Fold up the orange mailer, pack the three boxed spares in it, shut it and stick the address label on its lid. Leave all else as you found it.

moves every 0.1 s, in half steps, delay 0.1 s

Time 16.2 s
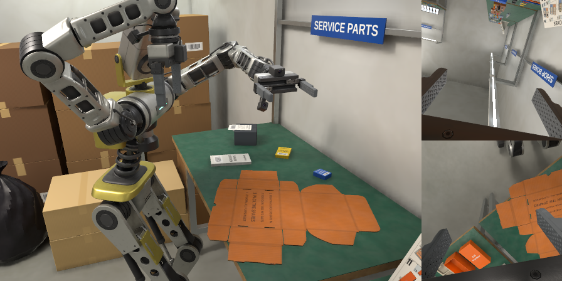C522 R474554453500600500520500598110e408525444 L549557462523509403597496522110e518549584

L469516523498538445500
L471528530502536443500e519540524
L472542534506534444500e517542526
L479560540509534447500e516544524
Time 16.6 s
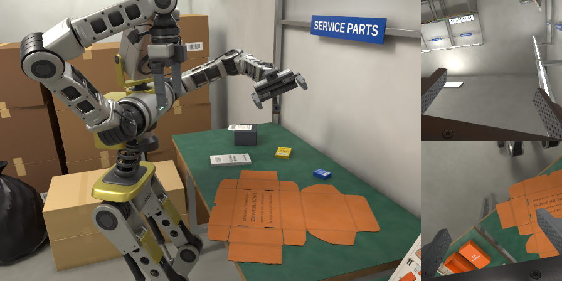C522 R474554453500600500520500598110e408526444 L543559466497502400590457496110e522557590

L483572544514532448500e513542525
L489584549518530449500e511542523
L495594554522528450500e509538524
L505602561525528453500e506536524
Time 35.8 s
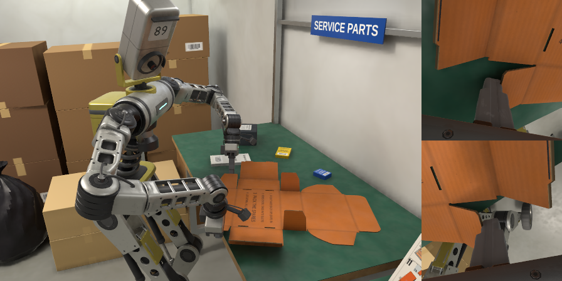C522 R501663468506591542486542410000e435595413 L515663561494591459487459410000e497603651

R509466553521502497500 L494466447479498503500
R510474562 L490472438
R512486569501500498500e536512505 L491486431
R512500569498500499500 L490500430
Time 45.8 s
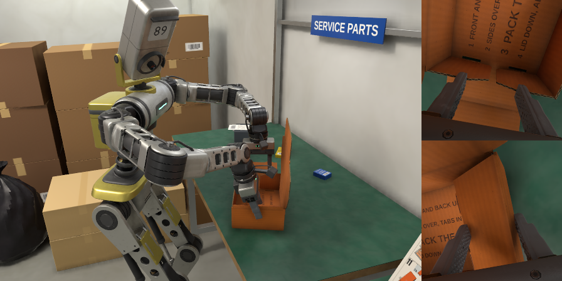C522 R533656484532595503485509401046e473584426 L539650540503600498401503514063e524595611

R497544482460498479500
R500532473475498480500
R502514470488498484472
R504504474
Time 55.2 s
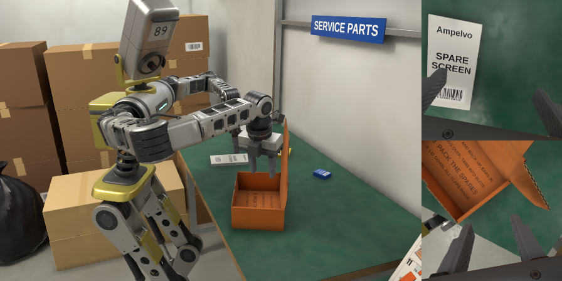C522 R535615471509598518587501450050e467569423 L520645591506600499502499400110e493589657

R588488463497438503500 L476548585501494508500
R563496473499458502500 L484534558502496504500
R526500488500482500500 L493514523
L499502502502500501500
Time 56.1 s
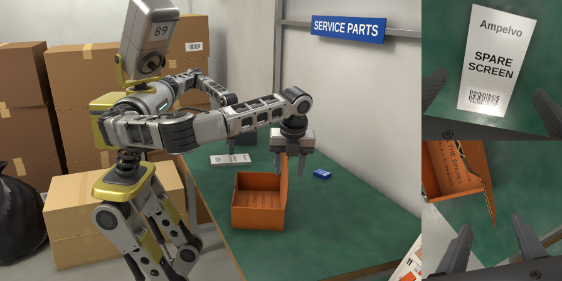C522 R550612465500598519599503486050e481569434 L516653606500600500506500400110e477586666

hold
hold
hold
L500544500
L502582501
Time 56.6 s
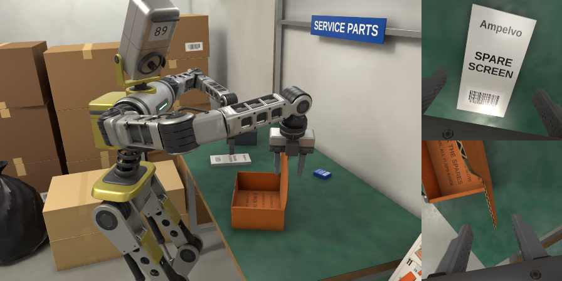C522 R549612465500598519599502486050e481569434 L516653606500600500506500400110e477586666

R500500500 L500572500
L500536500
L500516500
L500510500500500500475
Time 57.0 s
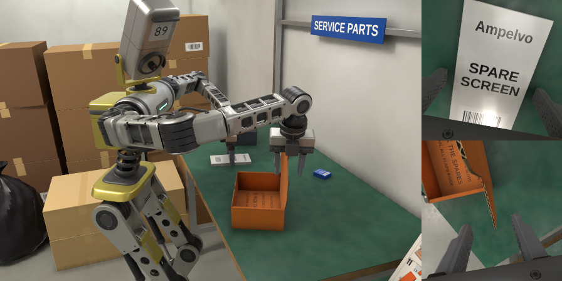C522 R549612465500598519599502486050e481569434 L516666606500600500506500400110e480589664

L500506500
hold
hold
L500494497500502500500
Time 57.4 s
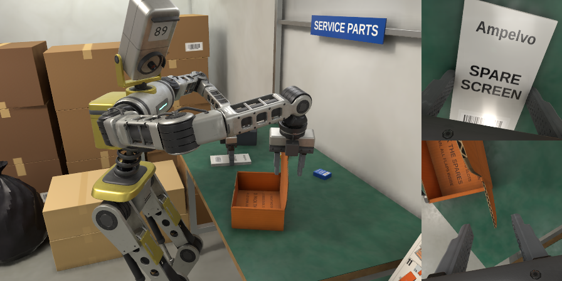C522 R549612465500598519599502486050e481569434 L516667606500600500506500400089e480589664

L503456479500508500496
L509414457498516499500e524486491
L510396443500522500500
L511404433500528500500
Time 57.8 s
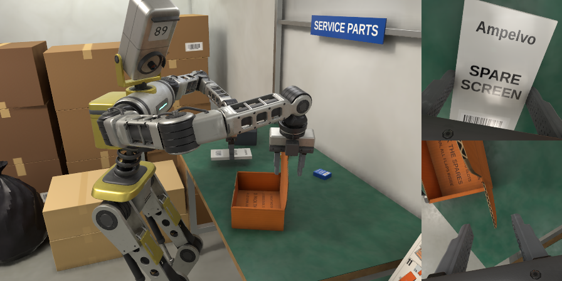C522 R549612465500598519599502486050e481569434 L517655600501600500498500400088e482588663

L516432415500540500500
L520460395500554500500
L522482384500562500500
L522494381500564500500e598506397
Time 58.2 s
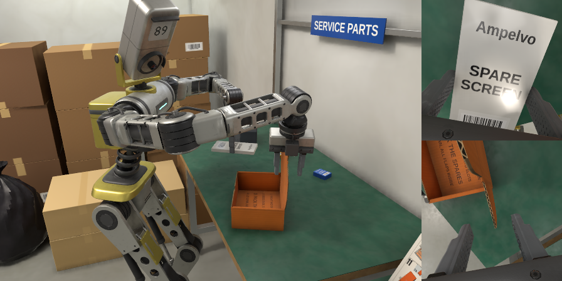C522 R549612465500598519599502486050e481569434 L521643581500600500465500406088e499589653

L522498381500564500500
L522500381500564500500
L520500380497564500500
L520500380497566500500
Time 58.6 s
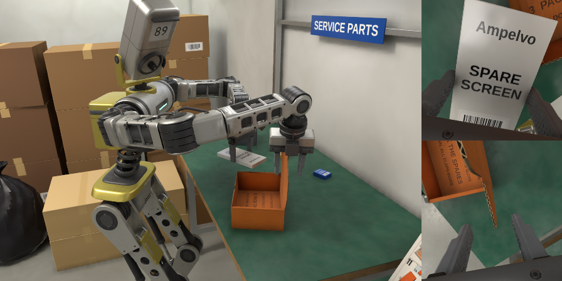C522 R549612465500598519599502486050e481569434 L525642555500600501426500433088e518590630

L522500381498566499500
L522500381498564499500
L522500381498564499500
L522502384498564499500
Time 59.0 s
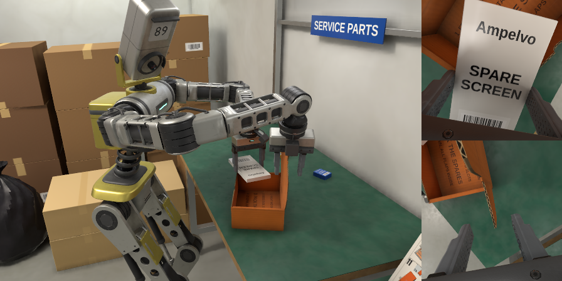C522 R549612465500598519599502486050e481569434 L530642530500600500403500475088e526590605

L520514395498558499500
L517524417498546499500
R500500500 L510520453498526499500
L506508484
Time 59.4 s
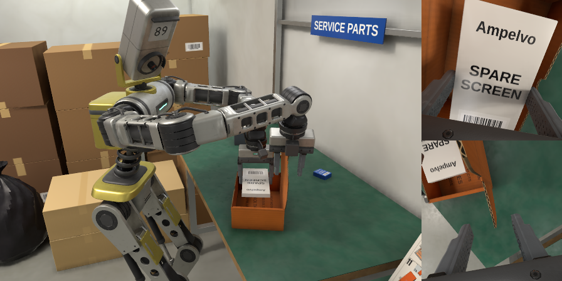C522 R549612465500598519599502486050e481569434 L533645510500600501401500513088e525590583

L503502500
hold
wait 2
L497500500
L496508499500496503500
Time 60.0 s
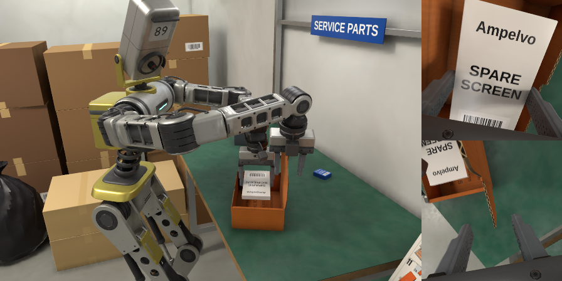C522 R549612465500598519599502486050e481569434 L534646509500600500401500514088e525591581

L496546499
L497584500
L497592500
L500576500
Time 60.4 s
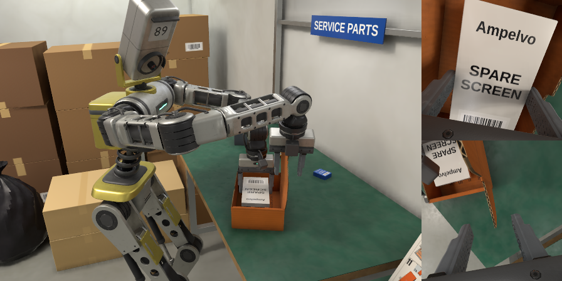C522 R549612465500598519599502486050e481569434 L533655509499600500401499512088e524596580

L500548500
L500526500501500498514
hold
L500502500500500500500
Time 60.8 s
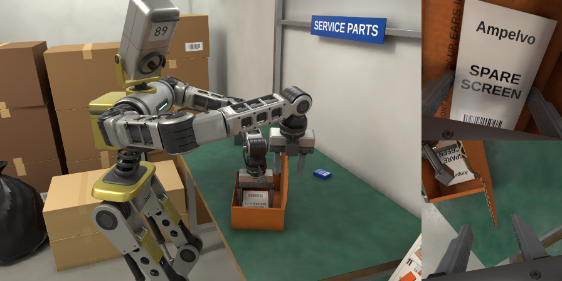C522 R549612465500598519599502486050e481569434 L533667509499600500401499513103e523601580

hold
L502492501
L500452500
L500410500
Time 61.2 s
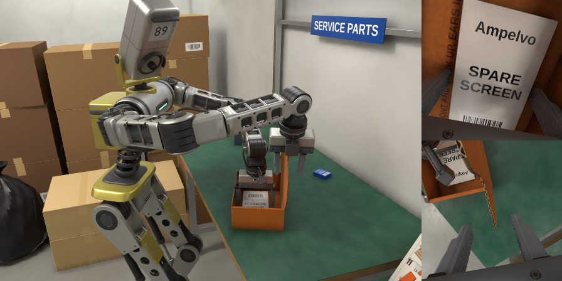C522 R549612465500598519599502486050e481569434 L533666509499600500401499513102e523601580

L500388500
L501392508500500500497
L504432554503502500500
L505476603503504500497
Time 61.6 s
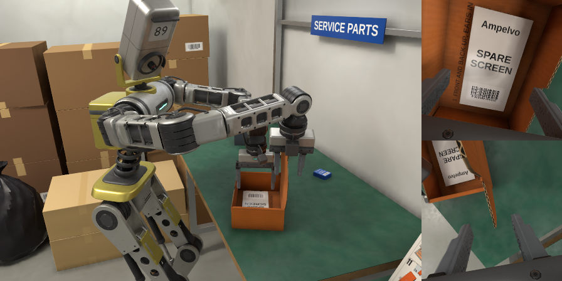C522 R549612465500598519599502486050e481569434 L533645510500600500401500513099e525591581

L506500630503506500500
L505502634506506500500
L504502632506506500500
L506502633506506500495
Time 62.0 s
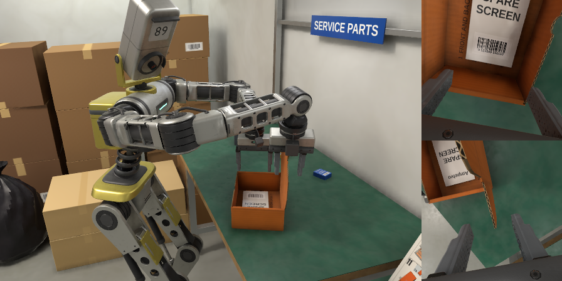C522 R549612465500598519599502486050e481569434 L534642534501600502401500516096e526589604

L509502633506506500500
L516502631506506500500
L534502625506506500500
L552500620507506501500
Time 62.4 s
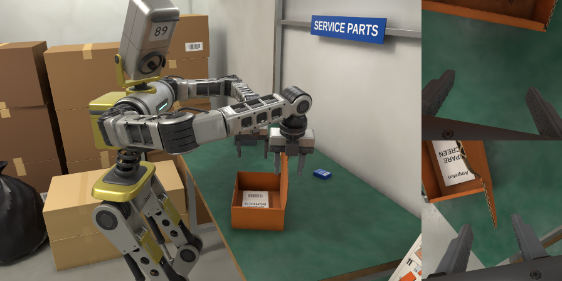C522 R549612465500598519599502486050e481569434 L536642562502600505402501521091e518588629

L568500610507506501500
L580500602506506500500
L586500599505508497500
L586502599507508498500e490486515
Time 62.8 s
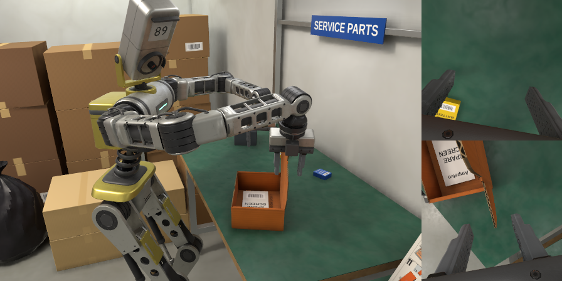C522 R549612465500598519599502486050e481569434 L550642586502600509403500525091e510587642

Re499492502 L586510599507508498500e493492505
L586524594505508497500
L580544591507508498500
L570558580507508498500
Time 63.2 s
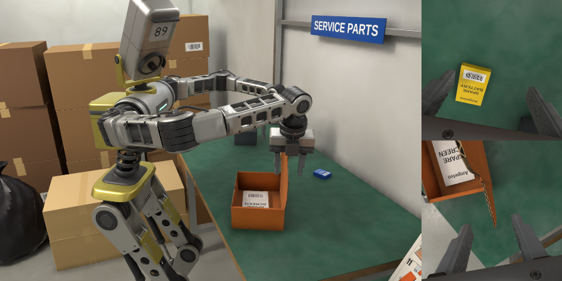C522 R549612465500598519599502486050e481568434 L568645607504599513405500530091e509586644

L543542548505506497500
L515518516
hold
hold
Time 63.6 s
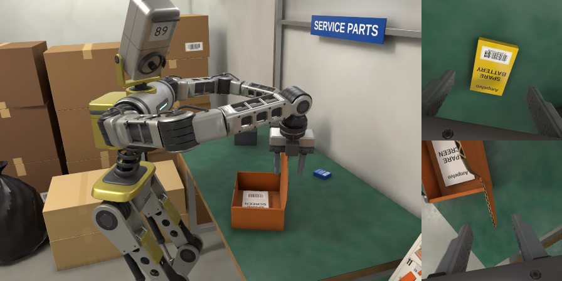C522 R549612465500598519599502486050e481568434 L577653618505599516406500534091e510589641

hold
L501500498
L502522504500500500497
L502564513
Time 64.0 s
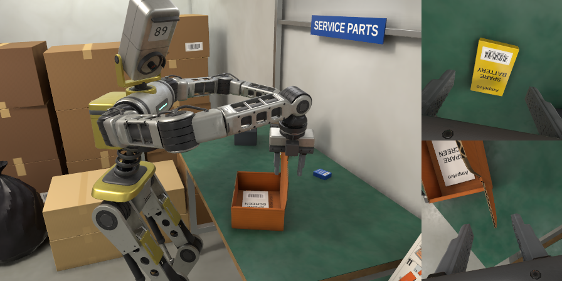C522 R549612465500598519599502486050e481568434 L578653618506598516406500534091e511589641

L502578515500500500493
L502552510
L502522501498500499494
L500514500
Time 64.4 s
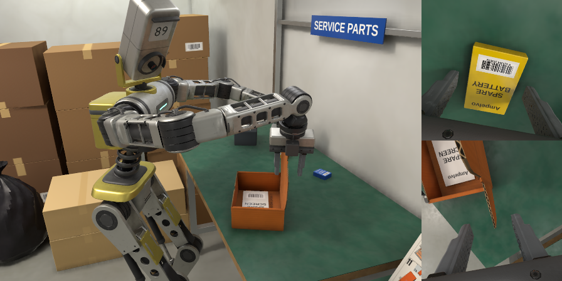C522 R549612465500598519599502486050e481568434 L578665621506598516406500534077e511593640

L500510500500500500477
hold
hold
hold
L495474493500504500494
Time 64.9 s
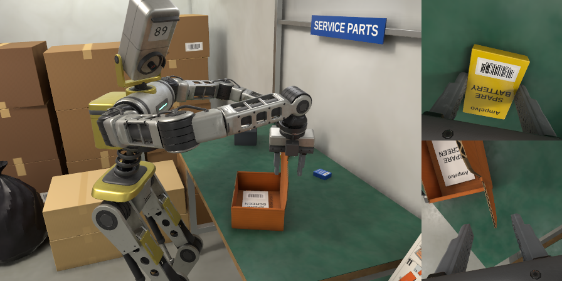C522 R549612465500598519599502486050e481568434 L578667621506599516406500534060e511594640

L485424481500510500500
L472388465500516500500
L461388450500524500500
L447416433502532501500
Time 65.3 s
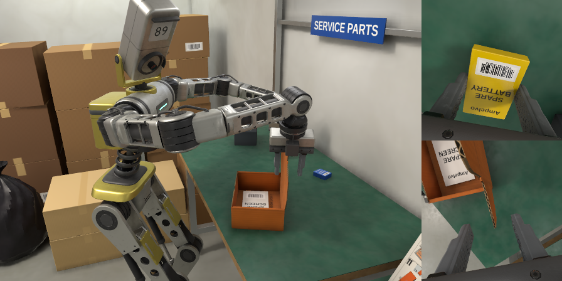C522 R549612465500598519599503486050e481568434 L575654616507599516408500540060e509589643

L431454415502540501500
L420482400499544502500e499490502
L418496396499546502500e508494491
L418500396499546502500e516498482
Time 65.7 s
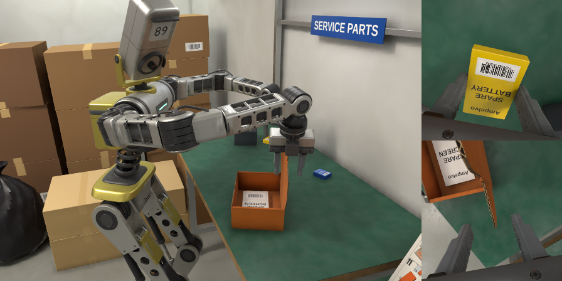C522 R549612465500598519599503486050e481568434 L561642600512598514423500564060e507585646

L419502395499546502500e522502474
L425500392500546500500
L434500384500544500500
L448500377499540502500
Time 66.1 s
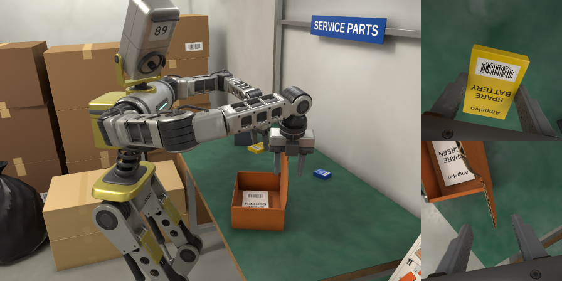C522 R549612465500598519599503486050e481568434 L545642577515598509449500586060e512585640

L465500373499536502500
L477500371500534500500
L484500369500532500500
L490500369500530500500
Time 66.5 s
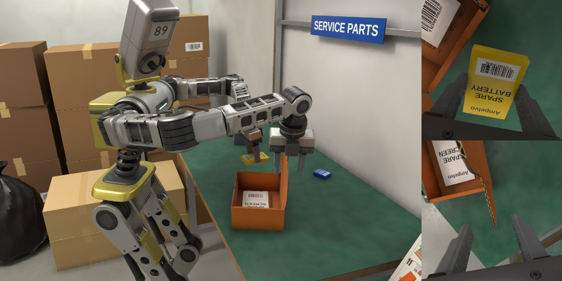C522 R549612465500598519599502486050e481568434 L536642550517598505474500597060e523586620

L491498367498530499500
L491498367498530499500
L493498369498530499500
L493506377497528500500
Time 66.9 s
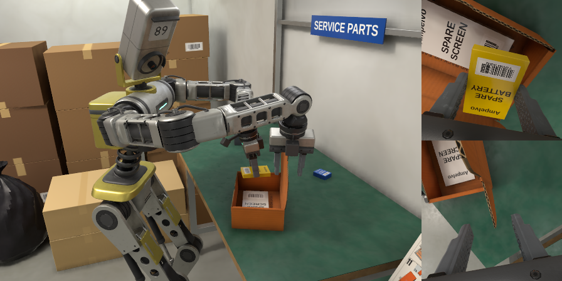C522 R549612465500598519599502486050e481568434 L534642522517598501496499600060e527587594

L494520391497524500500
L495524424498516499500
L499512465498508499500
hold
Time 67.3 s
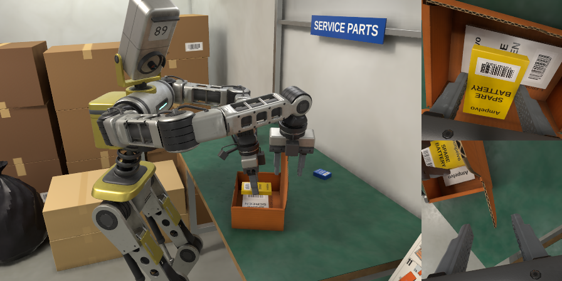C522 R549612465500598519599502486050e481568434 L532645500517599498513500599060e523588573

hold
hold
L500540500
L502578501
